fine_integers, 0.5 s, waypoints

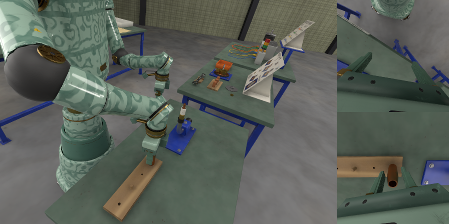R 439 -287 877, 0 0 -100, 15 99 0, 45. L 403 84 895, 0 0 -100, 0 100 0, 110. Base. Camera 474 -693 1376, -1 81 -58, 98 11 14
43878,-28671,87697,-2345,-31293,-29,4451,40270,8361,89506,-1,-31408,-3,11000,0,0,0

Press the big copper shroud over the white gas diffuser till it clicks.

43871,-28713,87780,-2345,-31287,-31,0,40266,8371,89505,-1,-31412,-1,11000,-1,-1,0
